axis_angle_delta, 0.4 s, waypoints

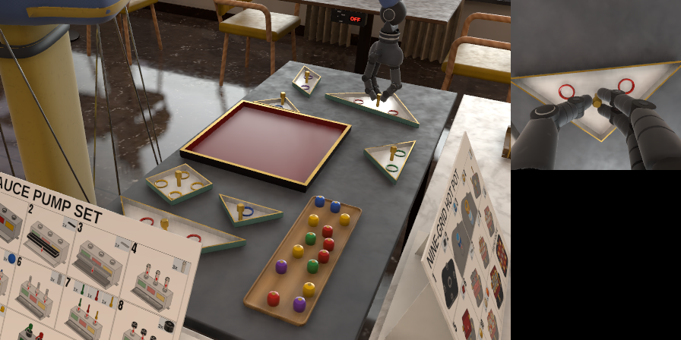R 929 87 49, 0 0 -100, -71 71 0, 7, tips 0 -17 176, 15 11 178, -15 14 178. Base. Camera 590 -1496 737, -3 85 -53, 100 5 2

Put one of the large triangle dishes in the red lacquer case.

position: 0.0 0.0 -0.1; rotation: 0.24 0.25 -0.94 0.2; gripper: 0.0; thumb: 0.0 0.9 -0.3; index: 0.0 -0.5 -0.2; middle: 0.0 -0.6 -0.2
base: 0.0 0.0 0.1
